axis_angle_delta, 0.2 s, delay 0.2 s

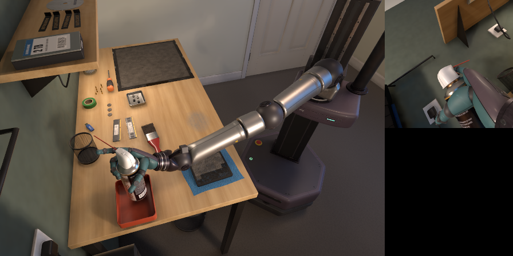R 844 -440 943, 99 -2 14, -9 -85 51, 84, tips 15 -12 121, 24 128 112, 5 47 111, -10 39 108, -25 40 103. Camera 1052 -80 1520, -60 -33 -73, -49 87 0

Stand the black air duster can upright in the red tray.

position: 0.0 0.0 -1.1; rotation: 0.15 0.99 -0.01 0.3; gripper: 7.0; thumb: -0.4 0.2 0.0; index: 0.0 0.0 0.0; middle: 0.1 -0.7 -0.7; ring: 0.1 -0.8 -0.9; little: 0.6 -0.6 -0.5
